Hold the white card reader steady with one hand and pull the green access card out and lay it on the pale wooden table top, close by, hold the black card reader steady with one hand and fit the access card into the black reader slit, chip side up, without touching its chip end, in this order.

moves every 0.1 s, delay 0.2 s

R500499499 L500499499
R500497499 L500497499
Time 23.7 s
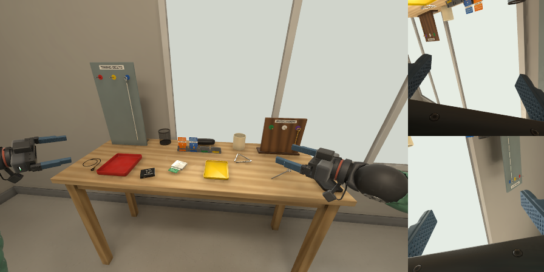C524 R568567365436507576424502435110e693575236 L372569378572514567441462571110e364666281

R499492498e499496503 L500492499e500493501
R499486498e499489503 L500486499e501486500
R500480498e499483503 L500480498e501481500
R500475499e500481504 L499476498e499478502
R500472499e500479505 L499472499e497476504
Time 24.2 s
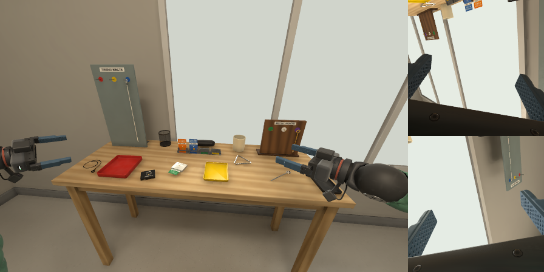C524 R568567365436507576424502435110e694575236 L372569378572515567441462571110e364666281

R500475499e500480504 L500474500e498477503
R500479499e499483504 L500479499e500480501
R500481499e499484504 L500481499e501481500
R499481498e499483503 L500480499e501481500
R499479498e499482504 L500479499e501480501
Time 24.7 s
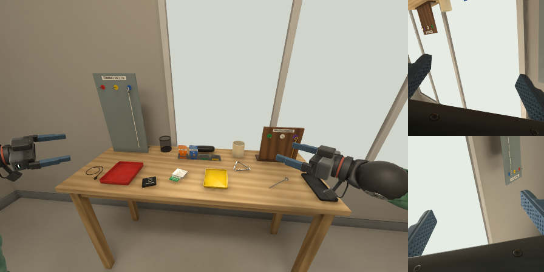C524 R568565365436507576424502435110e694574236 L372567378572515567441462571110e363665281

R500479499e499483504 L499479498e501480501
R500478499e499482504 L499478499e501479501
R500477498e500480504 L500477499e500478501
R500477498e500481504 L500478499e500479501
R500479499e499483504 L500479499e501480501
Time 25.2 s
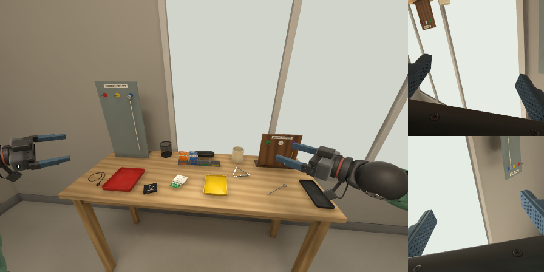C524 R568565365436507576424502435110e694575236 L372567378572515567441462571110e363666281

R500482499e499483504 L500481499e502481500
R499487498e499486503 L500486499e504485498
R499493498e499494503 L500493498e503492499
hold
L500499499
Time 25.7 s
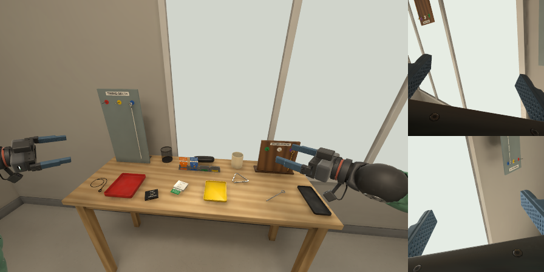C524 R568567365436507576424503435110e693575236 L372569378572515567441462571110e364666280

hold
hold
R494503503498502499482 L505503500499504503464
R487510508495504497500 L513509502497509506500
R478518516492507495500 L521517505494514510500
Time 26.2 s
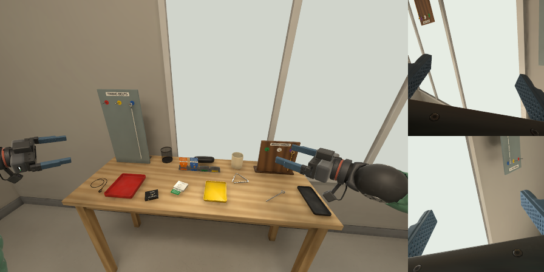C524 R567568366437509577423502436110e693576238 L373570378574516565444462573102e363666281

R471523521489510493500 L527524506492519513500
R468525523488511492500 L529526507492521514500e481480510
R468526522488511492500 L529526506492521515500e483478514
R468526521487511492500 L529525504493521515500e480474514
R470525520487510493500 L527523504494521515500e466463506
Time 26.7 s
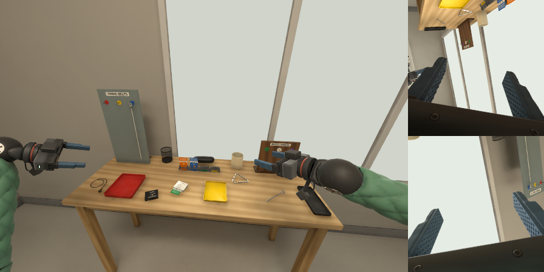C524 R550583378455534583413501452092e683595269 L389585382584545530486465593074e353656283

R469525521487511494500 L527524505496521516500e456451503
R469524520487511495500 L526524506499521516500e458446506
R469525520486511495500 L526524507502521516500e464443512
R470526521486511496500 L527523508503521517500e471441519
R470526520486511496500 L526524508503521517500e487455529
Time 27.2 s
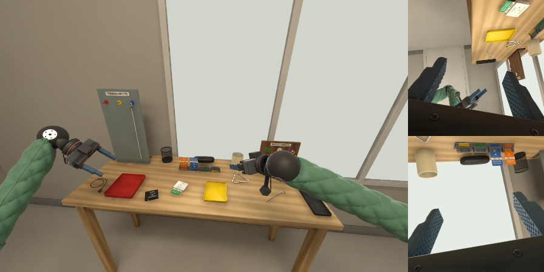C524 R533597390476558577405500470092e661606303 L405599386571570495534471589074e333631286

R469526520486511496500 L526524508504521517500e507478538
R469525520486511497500 L527523510506521516500e514487539
R469524519486511498500 L527522511508521515500e511481535
R468524518486510499500 L526522511511520513500e507476530
R467524518485510500500 L527522511513521512500e506474528
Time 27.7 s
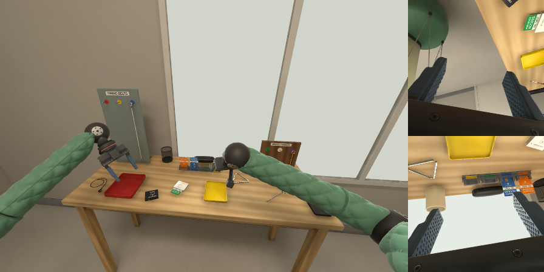C524 R516613401494578562400500490092e634610326 L419614391541589480574481564074e333614302

R467524519485511500500 L526523512514522512500e510481528
R468523519486511500500 L526522514514521511500e517495527
R467524519486511501500 L528522515514521510500
R466525519486511501500 L529522515514522510500
R466524518486510502500 L529522514516522507500
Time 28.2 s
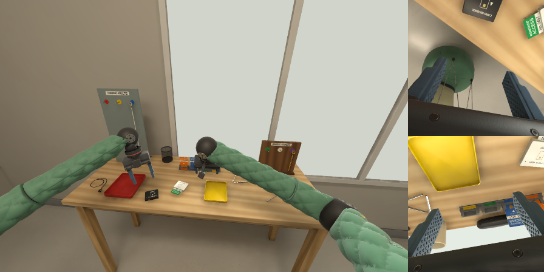C524 R499625412503592540400500509092e606614340 L431626398517598491595486529074e339606315

R466523518486510504500e455493516 L529521515517521504500
R466523518486511505500e455490515 L530521515518521502500
R467522519487511504500 L531520515518521501500
R466522518488510504500 L531520515517521501500
R466521518488510505500 L531520515517521501500e515523502
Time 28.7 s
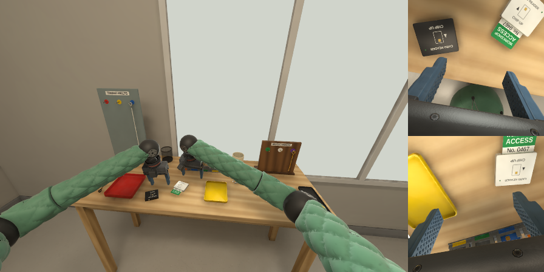C524 R480640422503599512404500529092e581613347 L447639407510598517599493485074e346612320

R474517514490508504500 L524515511514516500500
R483511509493506503500 L517510507510511500500
R492503504 L509503503506506500500
hold
L502498499
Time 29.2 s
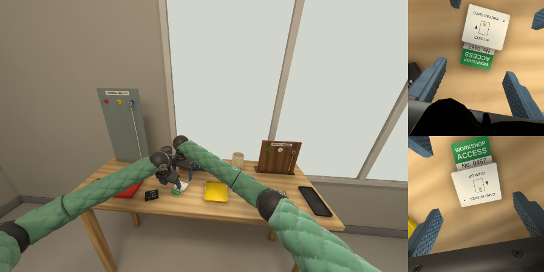C524 R467648429498600495409500542092e562614348 L459647412515593534591500458074e351619320

hold
R501499500500500500500
L500499499
hold
L501497498
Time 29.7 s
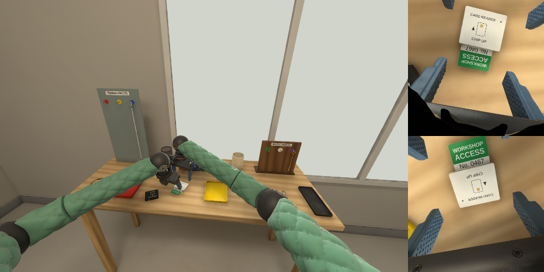C524 R467648429498600495409500542092e562613348 L459648412515593534591500458074e350619320

hold
hold
hold
R500505498500500500493 L501505501500500500494
R499512498 L502512503
R499519498 L504519505
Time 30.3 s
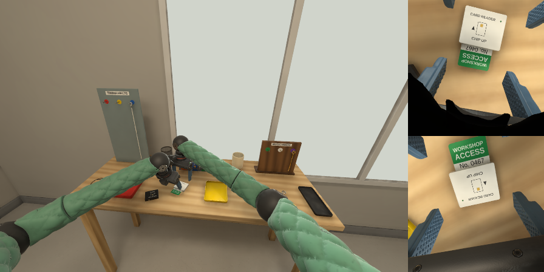C524 R467648429498600495409500542092e562614348 L459647412516593534591500458074e350619320

R499523497500499501500 L504523506
R500520497 L503520504500500500500
R501512499 L501513501
R501507498 L501508499
R500504498 L501504499
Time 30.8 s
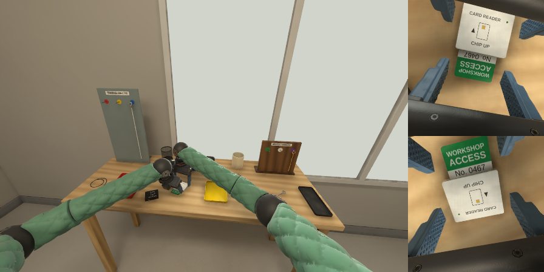C524 R467660429497600495409500541085e561619346 L460659415516593534591500458068e353624319

hold
L501499499
R501498499500500500479 L501499499500500500480
hold
R501499499
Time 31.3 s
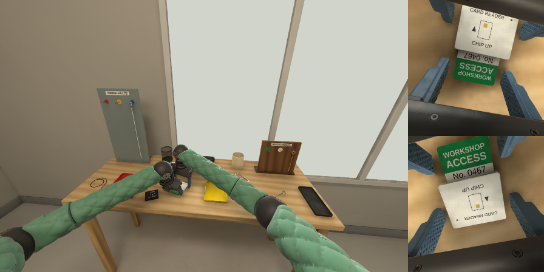C524 R467661429498600495409500541085e561619346 L460661415516593534591500458068e353625319

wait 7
L501499499
hold
hold
hold
hold
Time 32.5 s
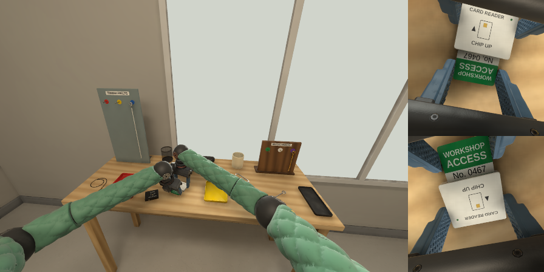C524 R467662429498600495409500541069e561619346 L460661415516593534591500458053e353625319

hold
L502498499
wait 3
R500500499 L500498496
L498498492
L495499486
L493499480
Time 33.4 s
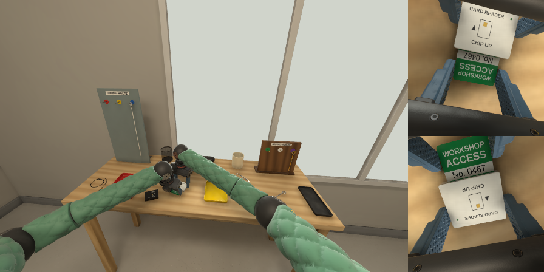C524 R467662429498600495409500541069e561619346 L459661414516593534591500459053e352625318

L490499476
L489498474
L491499477497500501500
L494500484496500502500
L497500491497500502500
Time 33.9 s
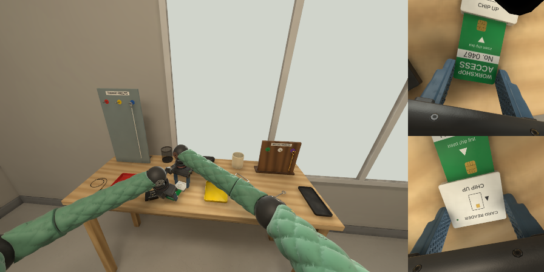C524 R467662429498600495409500541069e561619346 L454661402515593532591500458053e345623311

R501500499500500500512 L500499496498500501511
hold
hold
hold
hold
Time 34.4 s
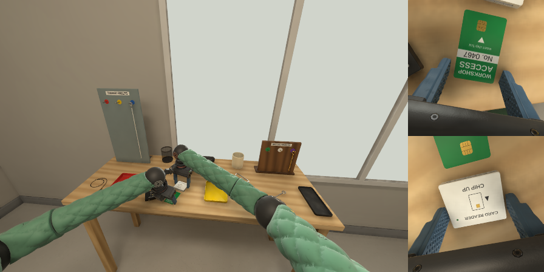C524 R467662429498600495409500541081e561619346 L454661401514594530591500458064e345622311

L501498499
hold
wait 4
R501497498
R501497497
hold
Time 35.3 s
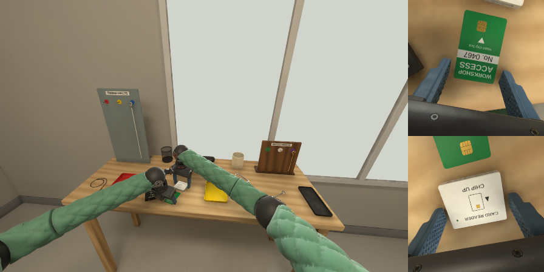C524 R467662429498600495409500541081e561619346 L454661401514594530591500458064e345622311

R501498499
hold
hold
R501493498 L500497499
R501486498501500500510 L500494499
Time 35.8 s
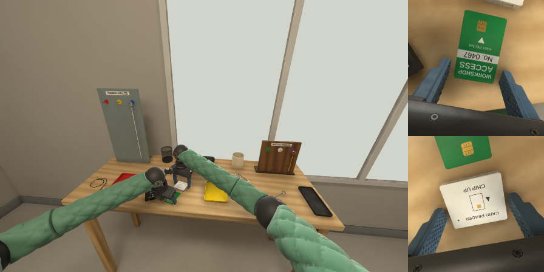C524 R467662429498600495409500541081e561619346 L454661401514594530591500458064e345622311

R504479497500503500500 L501490499
R509477494499508500500 L501488499499500501500
R516481489499515501500 L501489499497500501500
R522489484498521502500 L501491499495500502500
R524493483497525502500e520514492 L501492499494500503500
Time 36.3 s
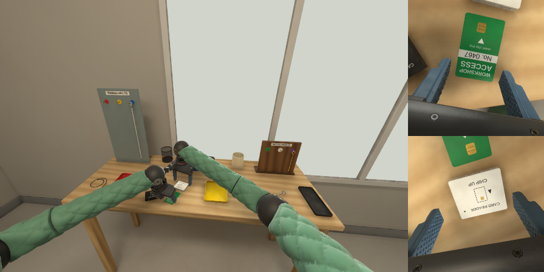C524 R471653426497600495415500552091e566619346 L454657401513595528591499458064e345621313

R525494482497526502500e527506495 L501493499492500504500
R525494482498525502500e531503495 L500494499491500504500e512496516
R525493483498525502500e533500494 L501493499492500504500
R524493483498525503500e530503492 L501494498492500504500
R525494483498525503500 L500494498492500504500
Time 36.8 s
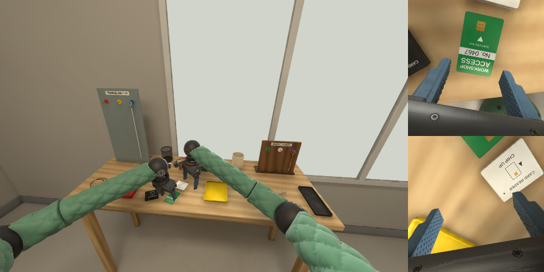C524 R482650418491599494444499583091e584624341 L453654401508599515591499458064e349619319

R520496486499520502500 L500494499494500503500
R514496490499514501500 L501495499496500502500
R507497495499507501500 L500497499497500502500
hold
R501499498500501500500
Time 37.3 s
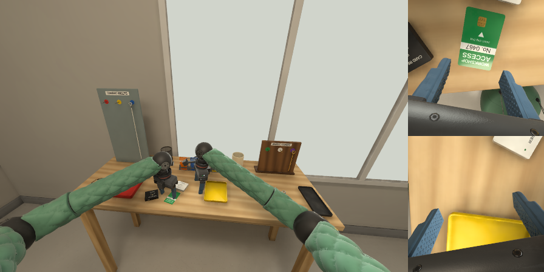C524 R492648411485599497478500598091e594629336 L453652401502600504591500458064e352618324

L501498499
hold
L501499499
L501505499500499500500
L502511500500498500497
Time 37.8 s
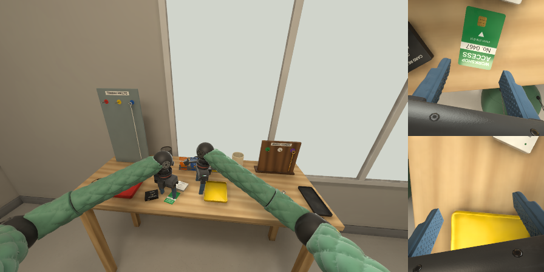C524 R492648411485599497480500598091e595629336 L453652401501600503591500458064e353618324

L502516501
L502518501501498500500
R501498499 L502514500
L501507499
L501502498
